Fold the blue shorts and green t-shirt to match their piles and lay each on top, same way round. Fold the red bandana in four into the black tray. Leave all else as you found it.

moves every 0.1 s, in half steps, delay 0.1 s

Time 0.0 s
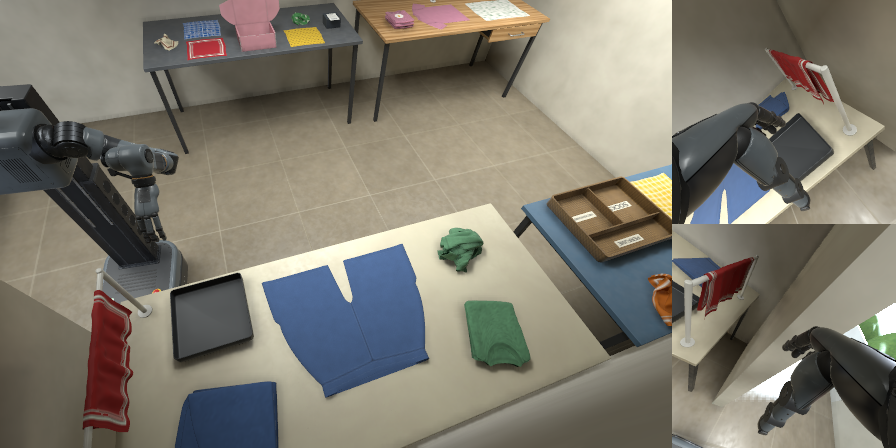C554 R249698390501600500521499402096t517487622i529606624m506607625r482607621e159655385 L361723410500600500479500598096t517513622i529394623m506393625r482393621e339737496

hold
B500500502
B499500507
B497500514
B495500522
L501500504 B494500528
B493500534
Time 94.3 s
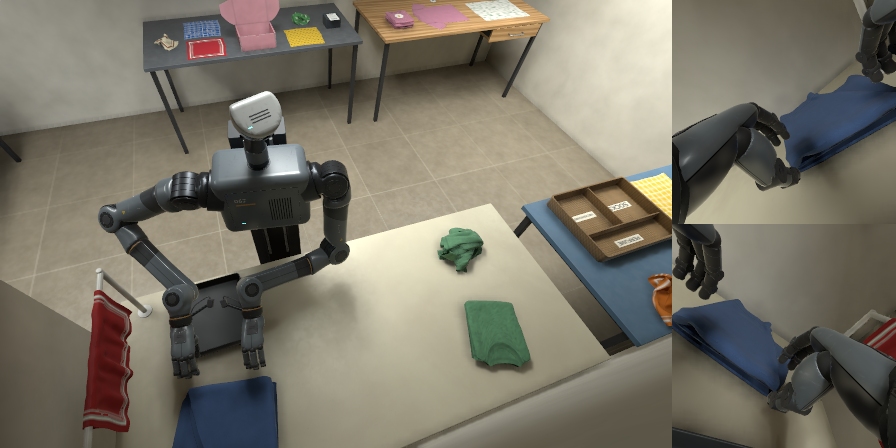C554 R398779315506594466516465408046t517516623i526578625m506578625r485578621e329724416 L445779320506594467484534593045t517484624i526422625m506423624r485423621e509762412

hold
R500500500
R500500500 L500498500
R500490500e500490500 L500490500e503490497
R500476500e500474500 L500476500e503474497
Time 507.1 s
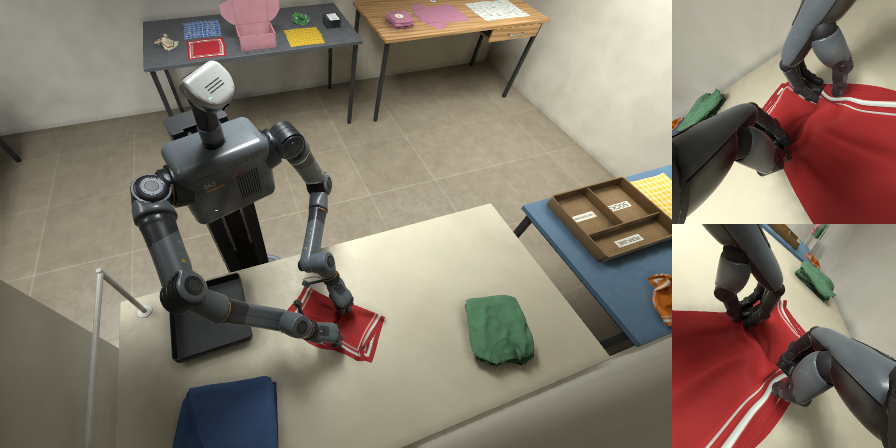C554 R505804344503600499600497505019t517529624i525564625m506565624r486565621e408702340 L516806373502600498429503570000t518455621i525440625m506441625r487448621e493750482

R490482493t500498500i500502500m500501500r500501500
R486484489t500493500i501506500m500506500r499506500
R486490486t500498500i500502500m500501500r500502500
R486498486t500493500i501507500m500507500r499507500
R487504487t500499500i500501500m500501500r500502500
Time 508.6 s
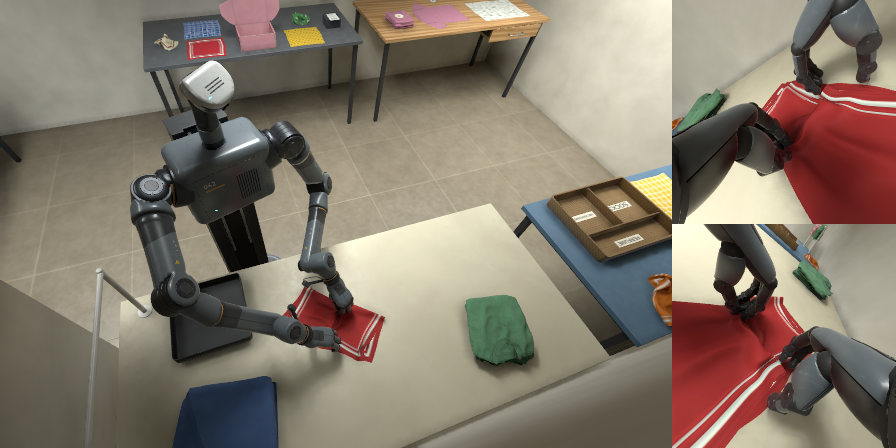C554 R502803341504600500600496506054t516511624i527583625m506583624r484583621e406701339 L516806373502600498429503570000t518455621i525440625m506441625r487448621e493750482

R501502501
R499508499
R500512500
R500508500
hold
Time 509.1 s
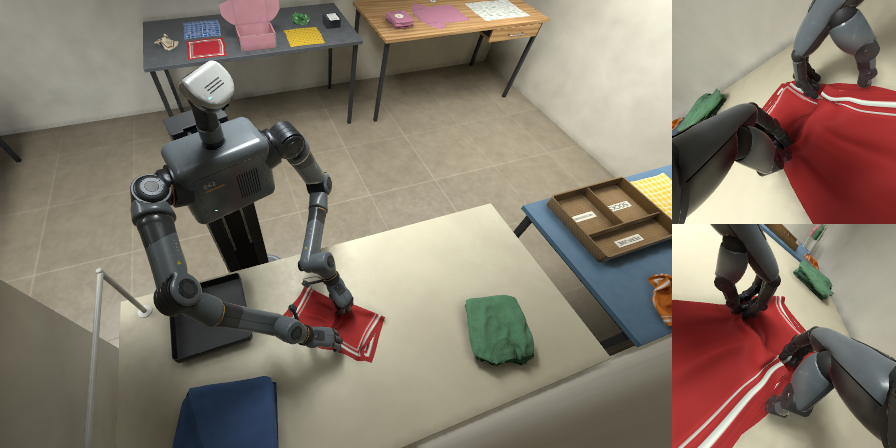C554 R502805341504600501600496505060t516508624i527585625m506585624r484585621e406703339 L516806373502600498429503570000t518455621i525440625m506441625r487448621e493750482

hold
R500502500
R500504500
R500506500
R500508500
R501508501
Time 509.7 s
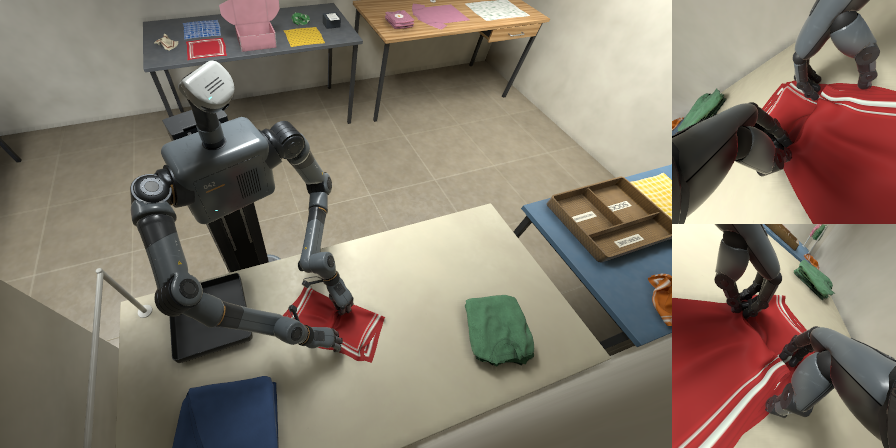C554 R502806341504600501600496505060t516508624i527585625m506585624r484585621e406704340 L516806373502600498429503570000t518455621i525440625m506441625r487448621e493750482

R500510500t501501500
hold
hold
R497508500
Rt501502500
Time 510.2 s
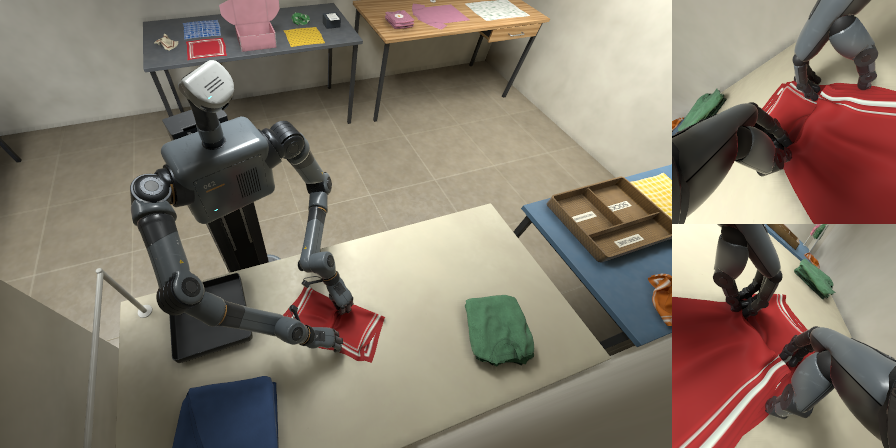C554 R502806341503600500600496505061t516507623i527585625m506585624r484585621e407703340 L516806374502600498429503570000t518455621i525440625m506441625r487448621e493750482

R499508501t501504500i500498500m500498500r500498500
R500510500t501506500i500497500m500499500r501494500
R501508501t501517499i499491500m500496500
R501508501t502531496i499484499m500492499r500495500
R503508500t504541490i498478496m500487498r500496500
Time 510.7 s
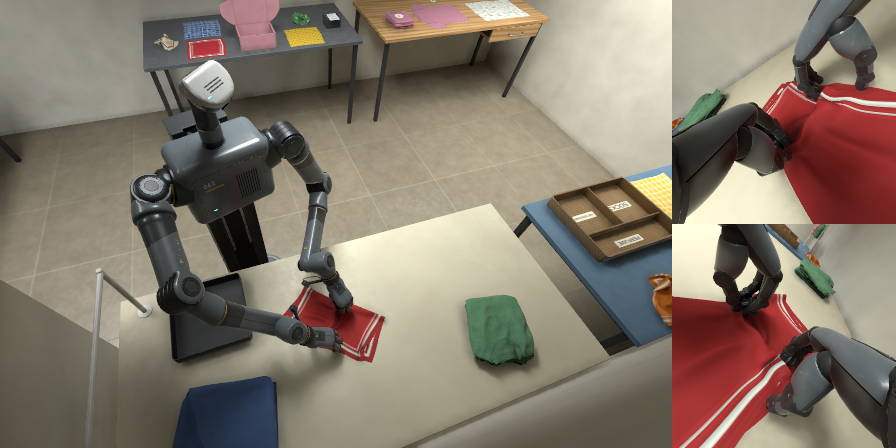C554 R502806341503600500600497505042t517520623i526576625m506581624r485579621e407703340 L516806374502600498429503570000t518455621i525440625m506441625r487448621e493750482

R503508500i498481495m500486497r501493500
Rt502516494i499488497m500489499r501491500
R500506500t499498501i500499500m500496500r500495500
R501504499t498485506i501506502m500501502
R501506499t497476507i501510503m500504502r500502500
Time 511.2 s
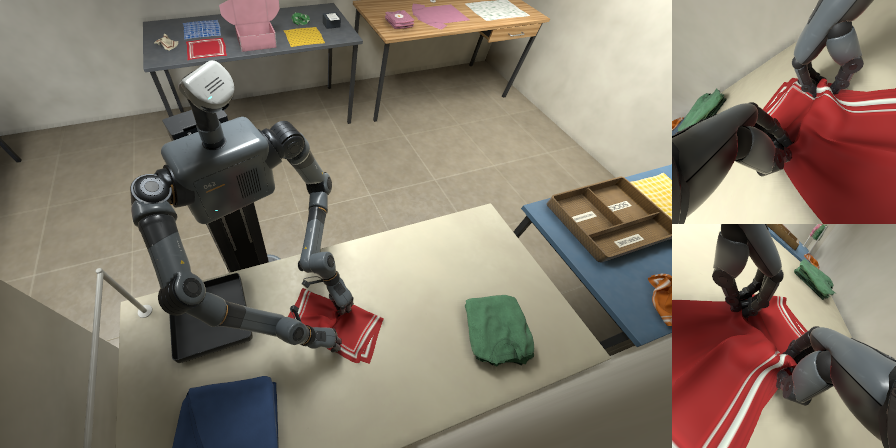C554 R503807341504600500600496505006t519543618i525562622m506568622r485571621e407705341 L516806374502600498429503570000t518455621i525440625m506441625r487448621e493750482

R503506500t498479506i501509503m500502503r500499500
R501508501i501508502
R500510500t499494502i500501501r500497500
Rt500500501i500499500m500501500r501494500
R499512499t500508499i499494499m500499499
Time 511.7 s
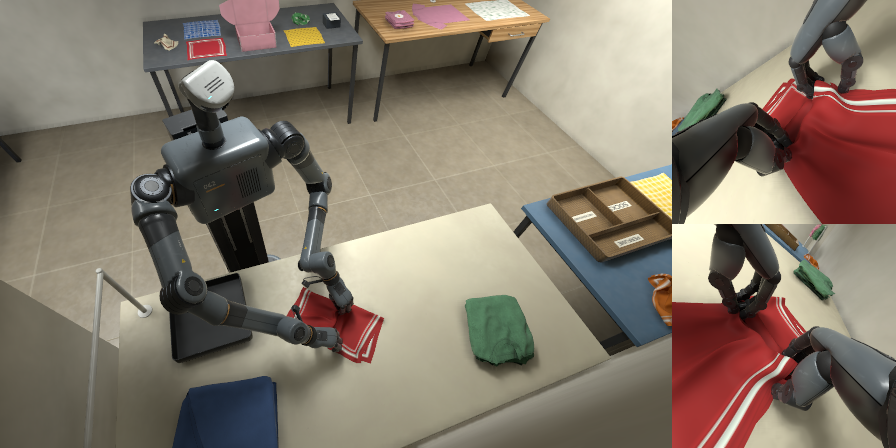C554 R504806341504600500600496505025t517528623i526570625m506569625r485569621e409704341 L516806374502600498429503570000t518455621i525440625m506441625r487448621e493750482

R500512500t502519494i499488497m500495498
R500510500t503530488i499483494m500492497
R503508500t504531485i499482493m500490497r500499500
Rt503522489i499486495m500492498r500497500
R500506500
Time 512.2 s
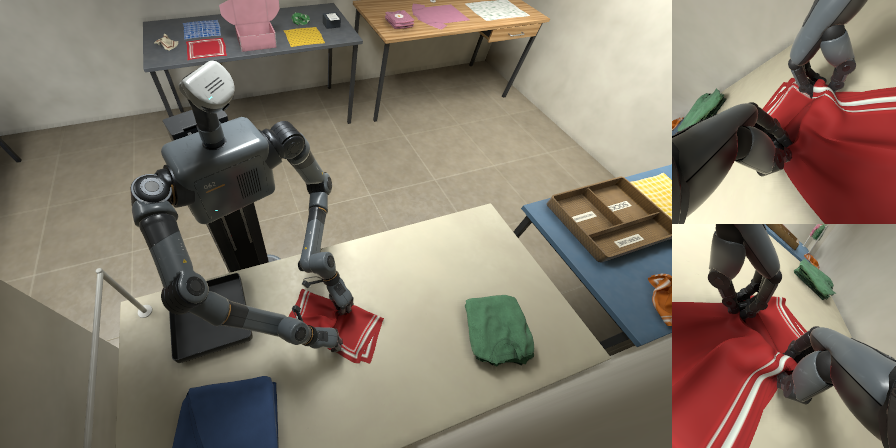C554 R505807341504600500600496505000t518546618i525561622m506564622r486564621e409705342 L516806374502600498429503570000t518455621i525440625m506441625r487448621e493750482

R500508500t503521489i499484494m500492498r500497500
R501510499t503522488i499482493m500491497r500497500
R503510500
Rm500491497
R500510500r500499500
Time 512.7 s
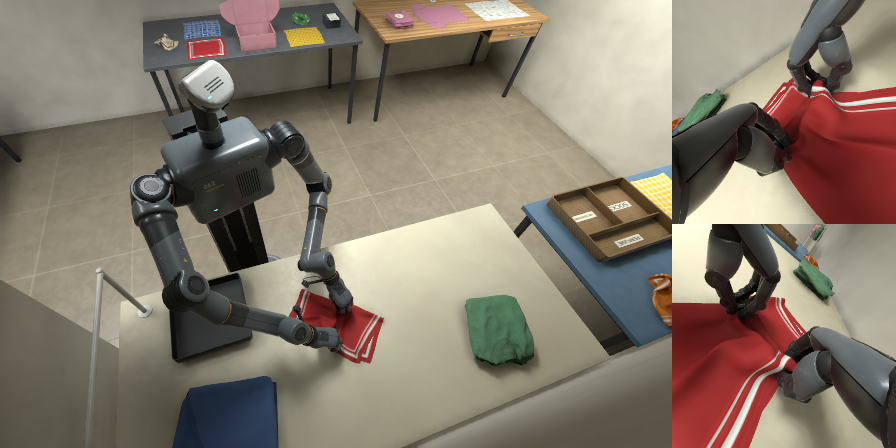C554 R506807341505600500600495505000t518546618i525561623m506563623r486560621e410705342 L516806374502600498429503570000t518455621i525440625m506441625r487448621e493750482

hold
R500508500t503523488i498481493m500491497r500499500
hold
R500510500t503523487m500490497
Rt503524486i498480492r500499500
hold
Ri498479492m500490496r500499500
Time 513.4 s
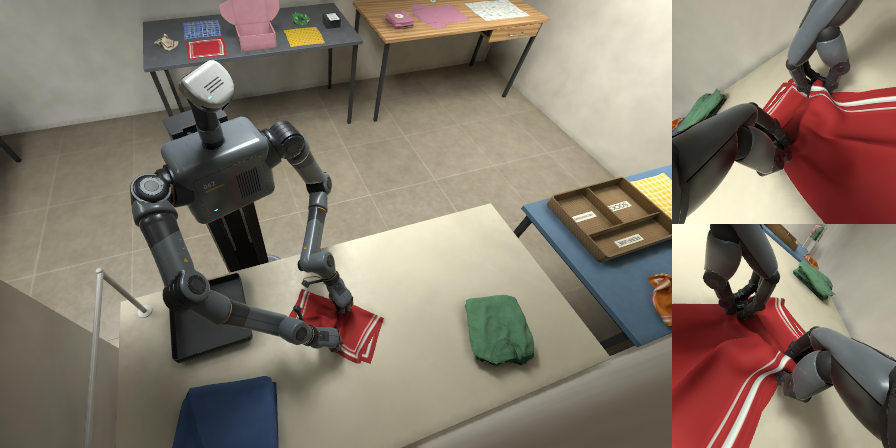C554 R506807341505600500600495505000t518546619i525561624m506562623r486558621e410705342 L516806374502600498429503570000t518455621i525440625m506441625r487448621e493750482

hold
R497510500
R497504500r500499500 L501496499
R497498500t504525486m500489496 L501490499
R497486500 L501484499
R497476500i498479491 L500478500
R499470501499500501500t504526485i498478491m500489496r500499500 L500474500
R497472500 L500476500e511494500
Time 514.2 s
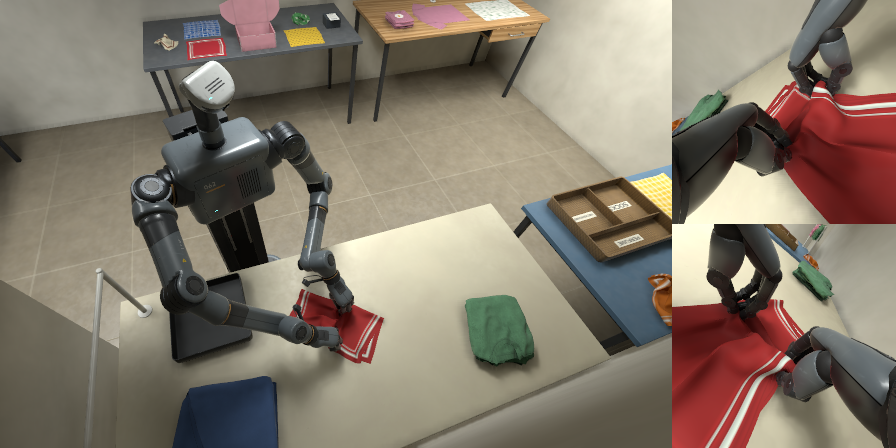C554 R505803341504600500600496505000t519546619i525561624m506561624r487557621e409700340 L516802373502600498429503570000t518455621i525440625m506441625r487448621e494750482

R500472500501500501500 L500476500
R499472499501500501500t504527485m500489495r500499500 L500478500
R499472499i498477490 L501478499
R499474501 L500478500
R499478501m500488495r500499500 L500480500
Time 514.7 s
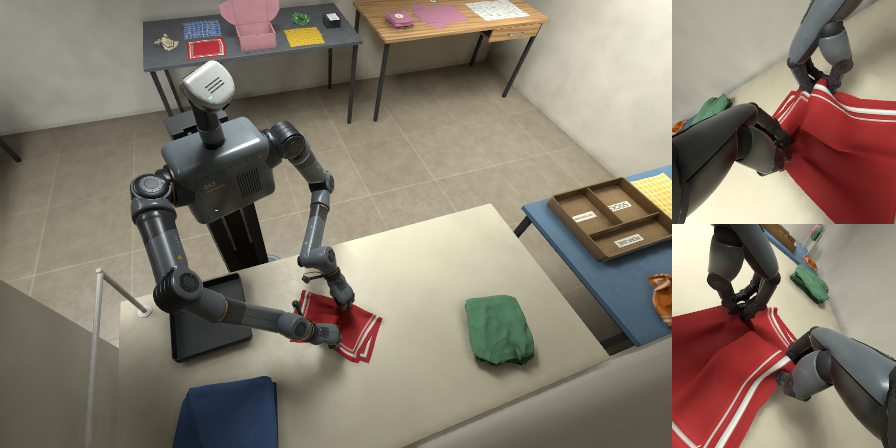C554 R505795341503600500600497505000t519546620i525561625m506561624r487556621e409693338 L516795373502600498429503570000t518455621i525440625m506441625r487448621e496749482

R499486499t504527484 L500488500
R500494500
R500498500t504528484 L500498500
hold
hold
